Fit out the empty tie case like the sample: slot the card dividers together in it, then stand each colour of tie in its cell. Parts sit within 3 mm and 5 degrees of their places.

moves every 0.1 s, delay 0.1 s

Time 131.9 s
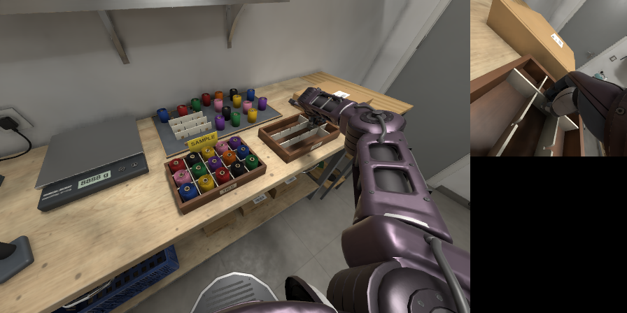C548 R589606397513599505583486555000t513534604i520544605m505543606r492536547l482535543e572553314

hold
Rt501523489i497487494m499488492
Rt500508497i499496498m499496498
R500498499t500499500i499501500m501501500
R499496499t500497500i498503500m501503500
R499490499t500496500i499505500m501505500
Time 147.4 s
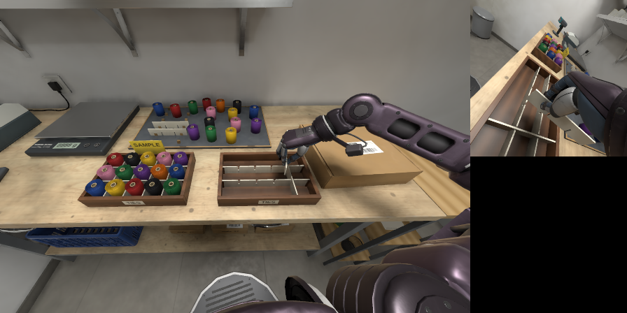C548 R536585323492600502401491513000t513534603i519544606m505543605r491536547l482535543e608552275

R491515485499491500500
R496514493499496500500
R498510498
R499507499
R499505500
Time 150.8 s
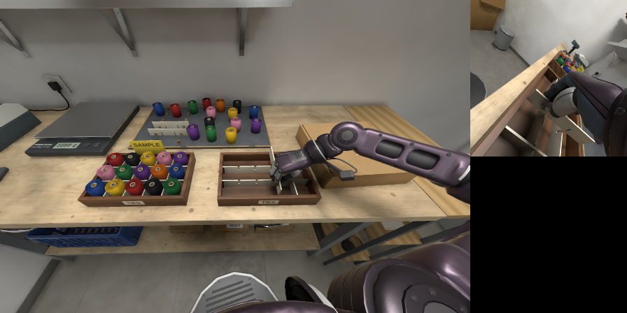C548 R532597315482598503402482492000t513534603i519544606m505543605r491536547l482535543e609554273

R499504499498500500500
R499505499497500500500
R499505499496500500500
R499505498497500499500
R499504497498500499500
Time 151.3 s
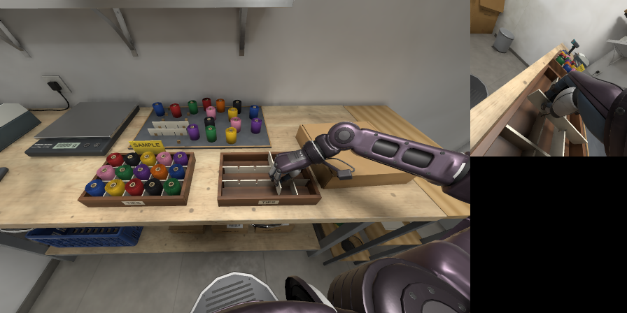C548 R532599316481598499402481493000t512534603i519543606m505543605r491536547l482535543e609554274

hold
hold
R500499497
R500494497
R499490498
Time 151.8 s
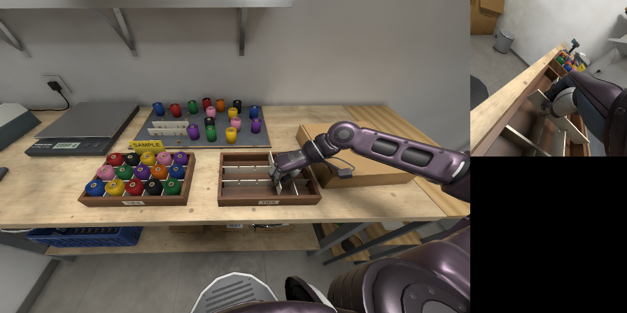C548 R532598315482598498402482493000t512534603i519544606m505543605r491536547l482535543e609554274

R499487498
R499488499
R499490500
hold
R499498500
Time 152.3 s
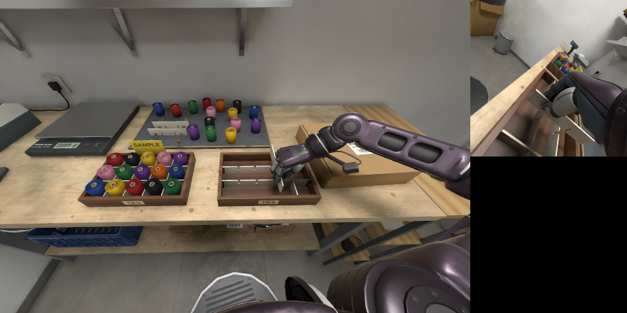C548 R532593315482598498402482493000t512534603i519544606m505543605r491536547l482535543e609553274

hold
hold
R499503500501500500500
R499506500503500501500
R499507499504500501500
R499506499504500501500
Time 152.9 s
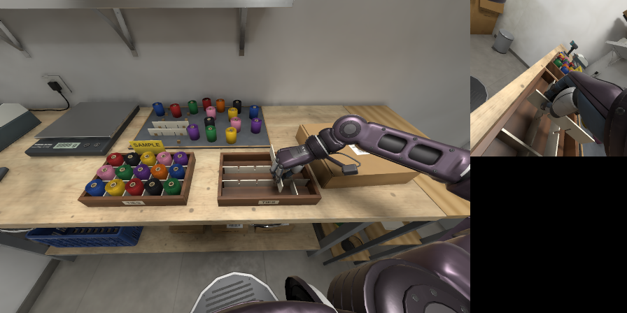C548 R532594315481598501402481493000t512534603i519544606m505543605r491536547l482535543e609553273

R499506499
R499507499501500500500
R499506499
R499504498
R499502498
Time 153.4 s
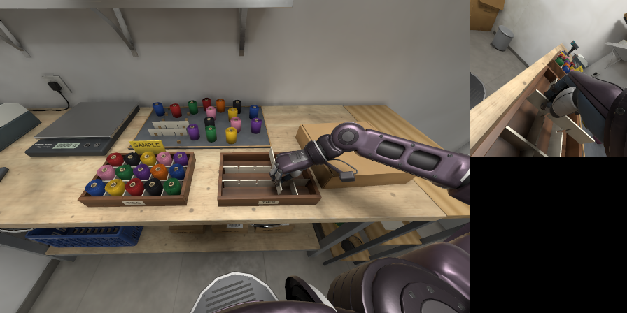C548 R532597315481598504402481492000t512534603i519544606m505543605r491536547l482535543e610554272

R499502499498500500500
R499504500497500500500
R499504501497500499500
R499503500497500499500
R499502500
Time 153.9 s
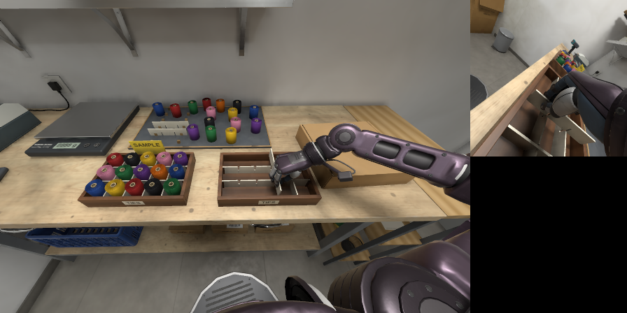C548 R532599315481598500402481493000t512534603i519544606m505543605r491536547l482535543e609554273

Rt504528484m499486491
R499500499
hold
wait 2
R499506499
R499512499
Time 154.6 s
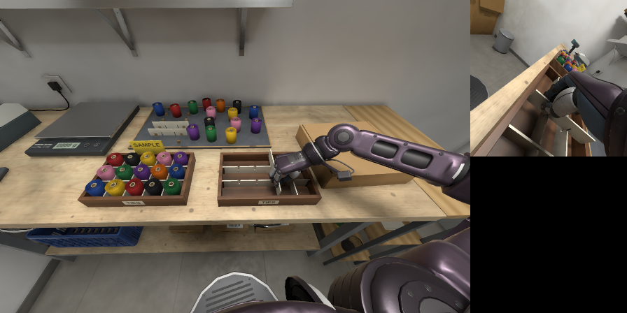C548 R532600315481598499402481493000t512534603i519544606m505543605r491536547l482535543e609554274

R499514499
R499513499499500500500
R498509499
R499505499
R499502499
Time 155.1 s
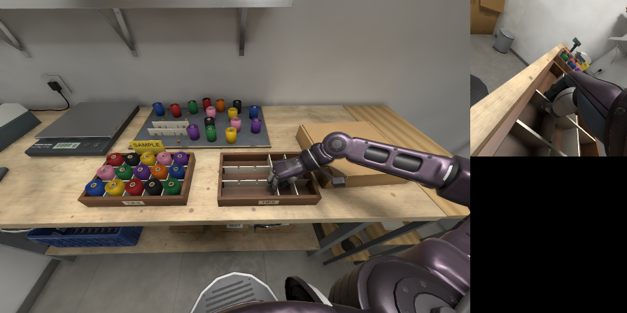C548 R532606315481598498402481493000t512534603i519544606m505543605r491536547l482535543e608555275

hold
hold
Rt503522490i497487494m499489494
R499500499500499499500t501508497i499495498m500496498
R499499499t500499500i501501500m499501500
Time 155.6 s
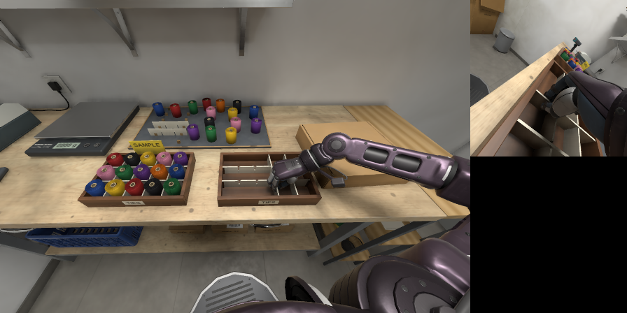C548 R532606315481598498402481493000t512533604i518544606m507543605r491536547l482535543e608555275

R499497499t500497500i501503500m498503500
R499491499t500496500i500506501m499505500
R499484499500501500500t501492500i501512500m500510499r500498502l500500502
R499475500t501495500i501507499m500507500r500498503l500499503
R499467500r500499506l500498505
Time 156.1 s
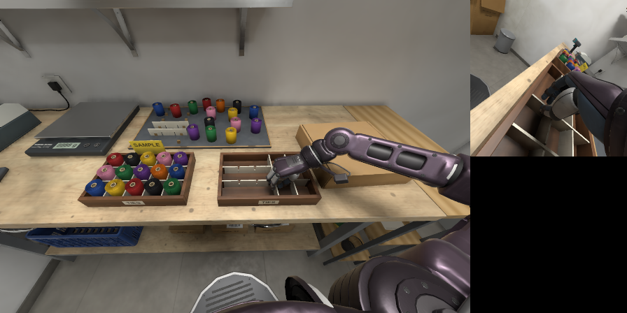C548 R532601315482598498402482493013t512527604i520553606m505551605r492535548l482535544e608555275

R499464499t500500501i500499500r500499505l500499503
R499465499i500499500l500500502
R499472500r500500502l501500501
R499480500r500500502l501500501
R499490500l500500501
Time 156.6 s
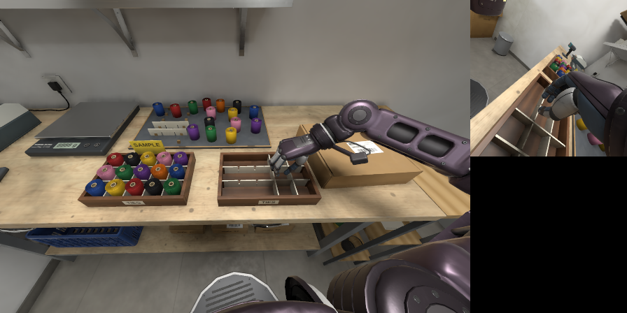C548 R532584315482598498402482493015t513525605i520553605m505553605r492534554l482533548e609552274

Rl500500501
Rl500500501
hold
B501501500
B506507500
B515517501
R495500501500500500500 B525528501
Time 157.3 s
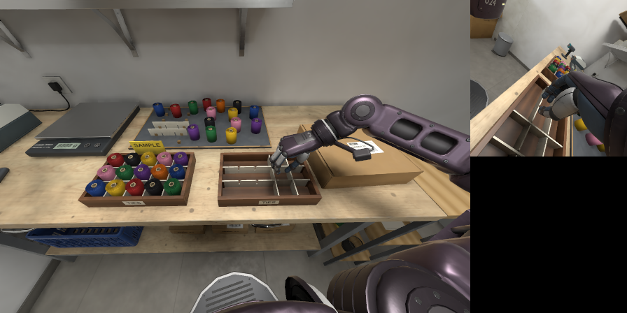C548 R532583315482598498402481493015t513526605i520553605m505553605r492534556l482533550e608552275

R494500503 B532537502
B536541502
B535539502
B529532501
B520523501
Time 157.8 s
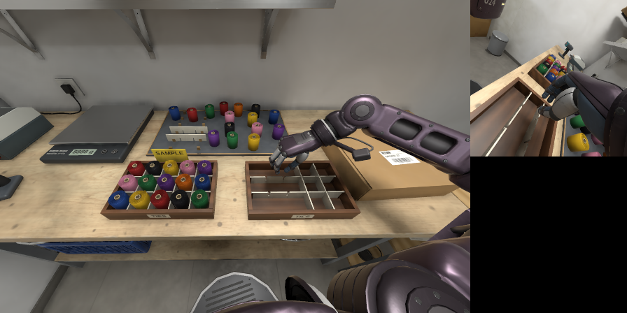C548 R532583315482598498402482493015t513526605i520553605m505553605r492534556l482533550e610552274

B510511500
hold
hold
hold
hold
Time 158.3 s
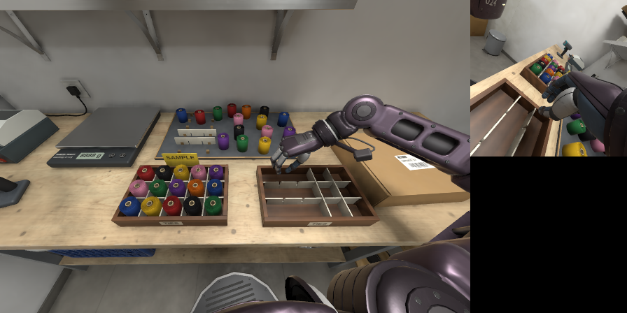C548 R532583315481598498402481493015t513526605i520553605m505553605r492534556l482533550e609552274

hold
hold
hold
R494500505500504500500
R486500512500508499500
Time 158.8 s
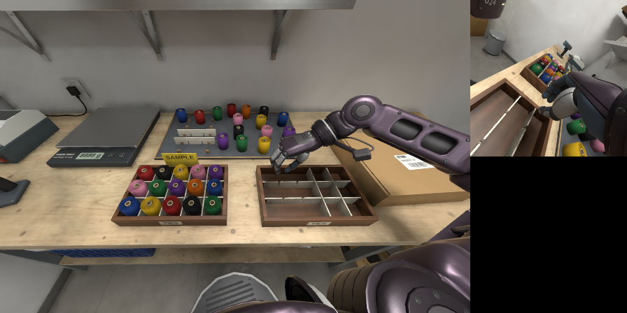C548 R532583315482598498402481493015t513526605i520553605m505553605r492534556l482533550e609552274

R478501519500512499500
R473502524500516499500
R470502526500518499500
R469502527501519499500
R469501528501519499500
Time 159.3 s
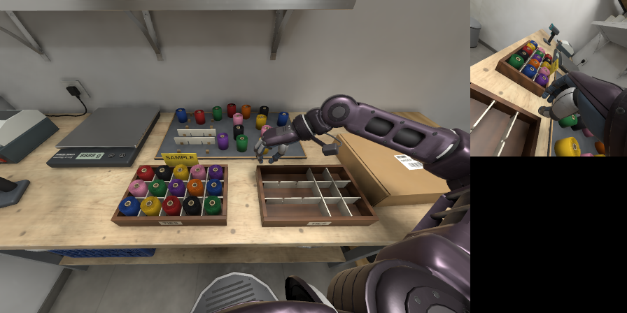C548 R521584326483599501403483517015t513526605i520553605m505553605r492534556l482533550e604552285

R470501528500519499500
R469501528500519499500
R469502527501519499500e475494527
R469502527501519499500
R470501528500519499500
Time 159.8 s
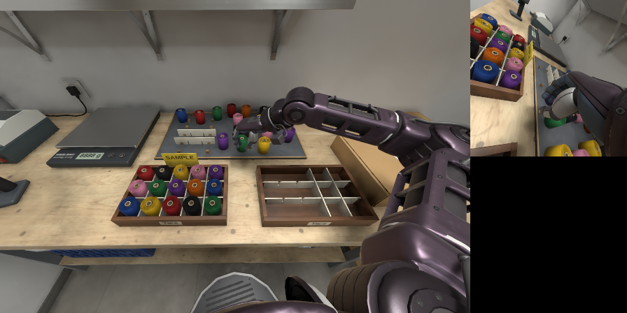C548 R505585341487599506414485549015t513526605i520553605m505553605r492534556l482533550e591551301

R470501528500519499500
R470502528500519499500
R469502528500519499500
R469502528500519499500e459497520
R470502527500520499500e455495518
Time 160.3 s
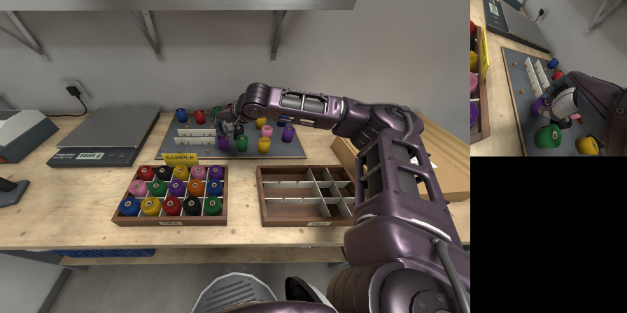C548 R489586357491599509436487576015t513526605i520553605m505553605r492534556l482533550e572549314

R470501527500520499500
R470501528500519499500
R470502528499519499500
R470502528499519499500
R470502527500519499500
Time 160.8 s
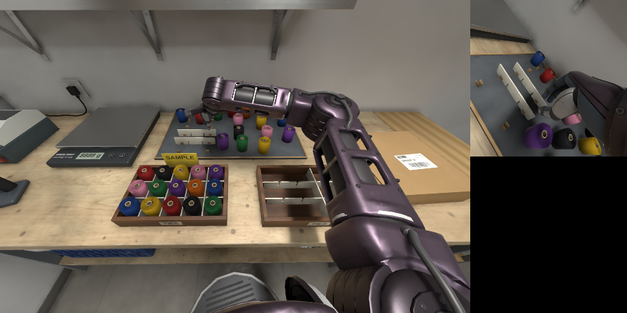C548 R473587373496599509466490594015t513526605i520553605m505553605r492534556l482533550e546548322

R471505527500519499500
R473509524500517499500
R481516516500512500500
R489519509501507500500
R496516504501504500500
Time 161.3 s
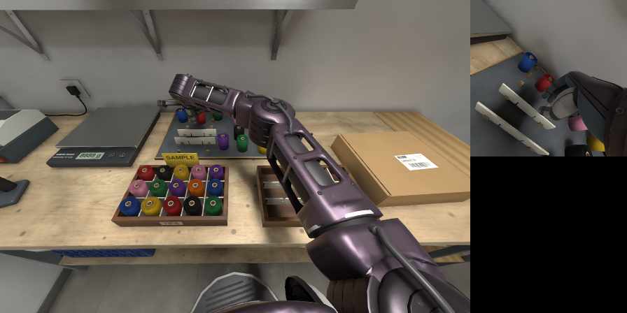C548 R460591386500600508496492600015t513526605i520553605m505553605r492534556l482533550e518550320

R499510501
R500507499
R500504499
hold
hold
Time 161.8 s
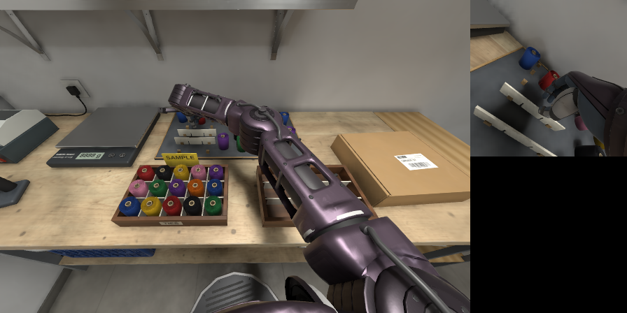C548 R458597387500600509499491600015t513526605i520553605m505553605r492534556l482533550e514554319

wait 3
R500499498
hold
R500499498
hold
hold
R500505499
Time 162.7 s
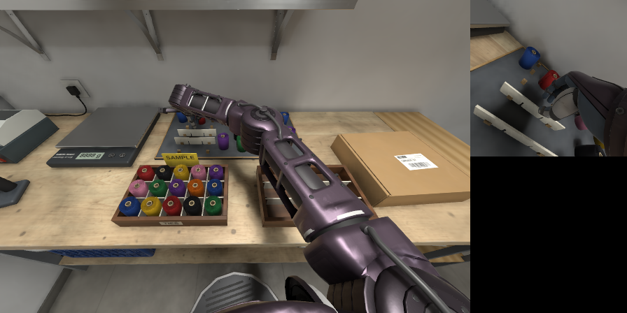C548 R458597387500600509499491600015t513526605i520553605m505553605r492534556l482533550e514554319

R500511499
R500515499e498505500
R500516499
R500514499
R500511499
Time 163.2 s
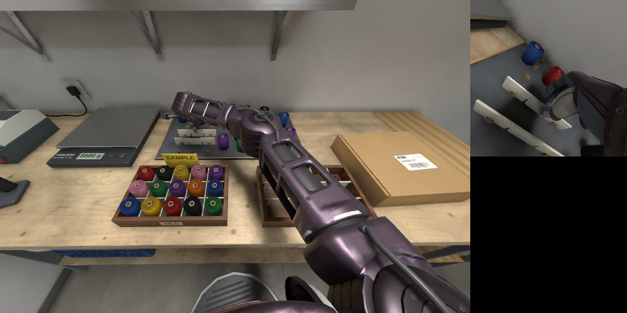C548 R459603387500600509499491600015t513526605i520553605m505553605r492534556l482533550e514557319

R499506499
hold
hold
hold
Rt500506500i500495500m500495500
hold
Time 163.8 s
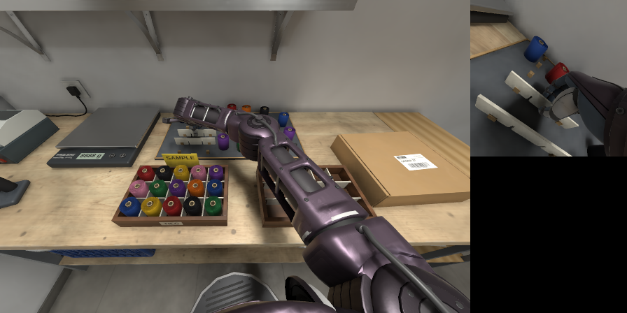C548 R458607387500600509499491600015t513526605i520553605m505553605r492534556l482533550e513559319

Rt500506500i500495500m500495500
Rt500506500i500495500m500495500
Rt500506500i500495500m500495500
Rt500503500i500494500m500495500
Rt501509496i499496498m500497498
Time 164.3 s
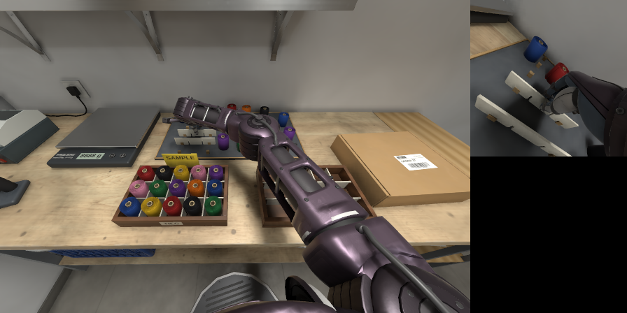C548 R458606387500600509499491600001t513533605i520546606m505546606r492534556l482533550e513559319

Rt503522489i497491495m500492494r500500498l501500499
Rt504533481i496487492m499487491l501500498
Rt505533481i496484492m498486491r500500497
Rt505531482m498485491l500500498
Rr500500498l500500498
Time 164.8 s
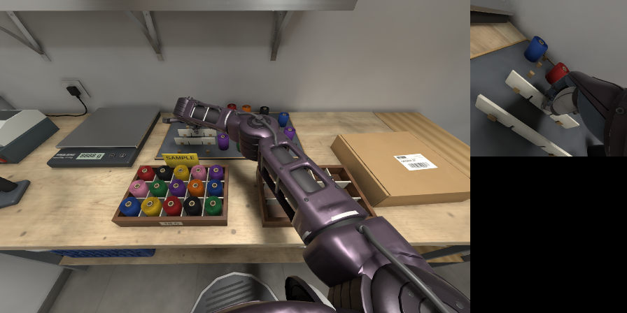C548 R458607387500600509499491600000t513536604i519545605m506545605r492534553l482533548e513559319

R500494499r500500498
R500483499r500500498l500501498
R500471498
R500461498r500500498l500501498
R505461493500496499500
